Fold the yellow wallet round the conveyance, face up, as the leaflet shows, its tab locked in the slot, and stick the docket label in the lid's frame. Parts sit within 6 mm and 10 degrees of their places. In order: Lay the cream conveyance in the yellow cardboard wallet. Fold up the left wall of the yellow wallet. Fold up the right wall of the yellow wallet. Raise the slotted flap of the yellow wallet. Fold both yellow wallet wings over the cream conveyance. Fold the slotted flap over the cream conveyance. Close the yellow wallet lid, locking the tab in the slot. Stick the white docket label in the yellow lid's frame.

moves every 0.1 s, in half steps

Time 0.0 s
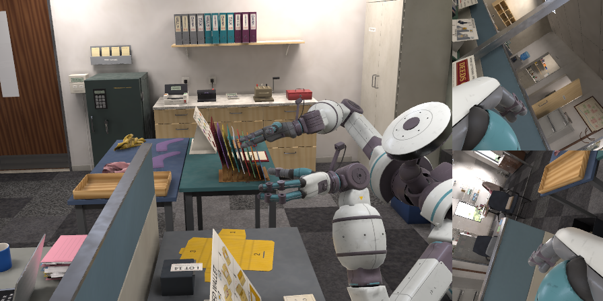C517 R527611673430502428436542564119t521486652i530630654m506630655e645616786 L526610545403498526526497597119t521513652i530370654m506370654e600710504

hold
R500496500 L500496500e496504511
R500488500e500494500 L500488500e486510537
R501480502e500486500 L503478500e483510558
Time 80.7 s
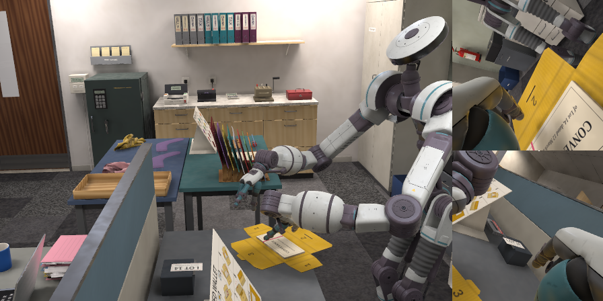C517 R515689688473590465445456429085t521487652i522629653m508554593e616679809 L552713669474582551411500453079t522510653i521376654m509446593e642662593

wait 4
L503496495502490499500t500501500i500497499
L508492488503482495500t500504499i500495498
L515490483502474490500t500503499
L515488483504470489500
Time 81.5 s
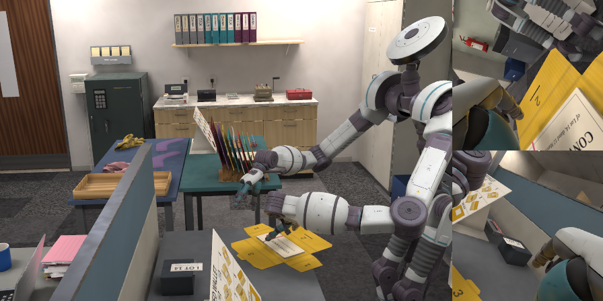C517 R515689688473590465445456429085t521487652i522629653m508554593e616679809 L553712667471583548418504443082t521513652i521375654m509446593e647663590

L515486480506468488500
L518488481507466487500
L516486479507466489500e550500467
L516486479507466489500
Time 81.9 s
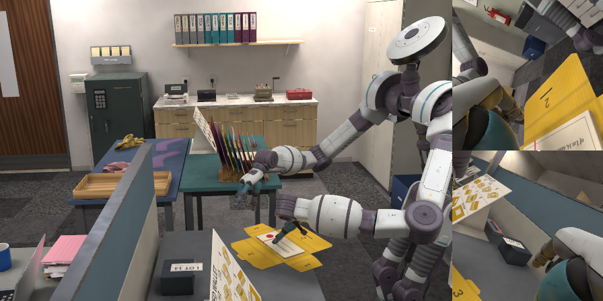C517 R515689688473590465445456429085t521487652i522629653m508554593e616679809 L556710663468584544433513427083t522514652i521376654m509446593e657664583

L516484479506466488500
L518488481506466488500
L515486480507466489500
L515486480507466489500
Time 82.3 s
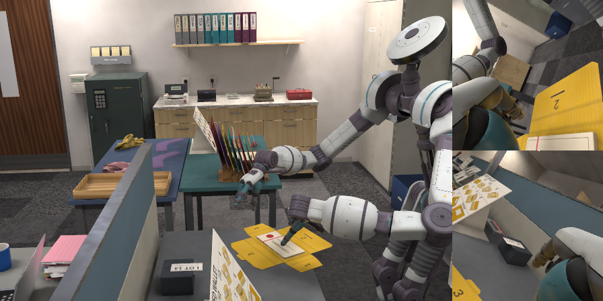C517 R515689688473590465445456429085t521487652i522629653m508554593e616679809 L560706658465586537458521412083t522514652i522376654m509446593e667664577

L515486480506466488500
L515486480506466488500
L514486479507466489500e547484469
L516488479507466489500
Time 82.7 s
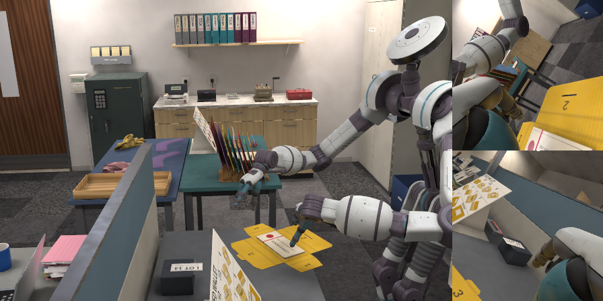C517 R515689688473590465445456429085t521487652i522629653m508554593e616679809 L563703654464588531485527405083t522514652i522376654m509446593e677662571

L516486482506466488500
L516486482506466488500
L515486480505466491500
L514490479507466492500
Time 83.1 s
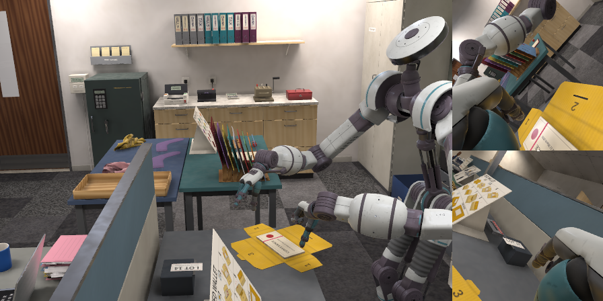C517 R515689688473590465445456429085t521487652i522629653m508554593e616679809 L566700649465590525512531406083t522514652i522376654m509446593e687657566

L515494480511466494500
L515500480515468496500
L515504480516468500500
L515506480517468502500
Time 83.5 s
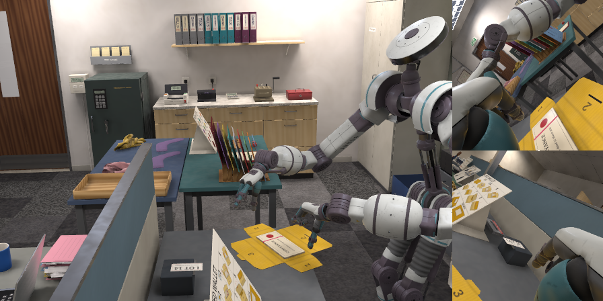C517 R515689688473590465445456429085t521487652i522629653m508554593e616679809 L569700645462589524536538415083t522514652i522376654m509446593e698654562

R502500499 L516510482517466502500
R505500496503496500500 L515510483517466502500
R513500487507490499500 L516508482517466502500e546478486
R518500478509482498500 L515508480515468503500
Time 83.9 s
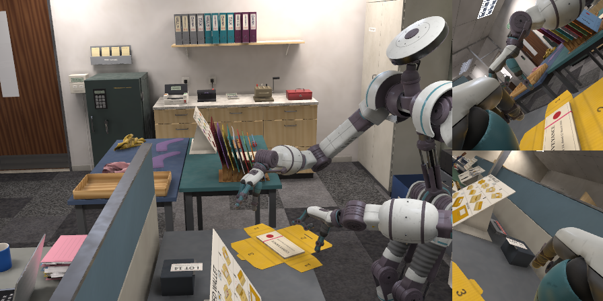C517 R517689687474591466448458426085t521487652i522629653m508554593e615678809 L572701641456586525555548432083t522514652i522376654m509446593e709651559

R526500469512476498500 L513508481515468503500
R532502464515472496500 L514508486517468502500
R535504461516470497500 L514508486517468502500e569562544
R536508458516470497500 L516508485517468502500e582594573
